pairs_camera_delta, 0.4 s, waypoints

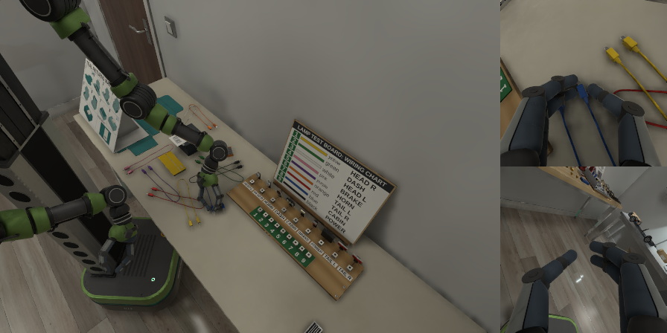R -452 334 943, -17 93 -31, -73 -33 -59, 18, tips 0 -18 146, 12 17 147, -12 17 146. L -158 167 1175, 14 99 3, -93 13 34, 14, tips 0 14 144, 12 -17 146, -12 -17 146. Base. Camera 1023, 1 -65 -76

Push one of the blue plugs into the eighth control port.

R: position x=+1 y=+0 z=+0 rotation rx=+0.0 ry=-0.1 rz=+0.1 grip=+1 thumb thumb_x=+0 thumb_y=+0 thumb_z=+0 index index_x=+0 index_y=+0 index_z=+0 middle middle_x=+0 middle_y=+1 middle_z=+0 | L: position x=+1 y=+3 z=+5 rotation rx=+0.5 ry=+0.1 rz=-0.3 grip=+10 thumb thumb_x=+0 thumb_y=+10 thumb_z=+4 index index_x=+0 index_y=+0 index_z=+0 middle middle_x=+0 middle_y=+0 middle_z=+0 | base forward=+0 left=+0 turn_left=+0.0
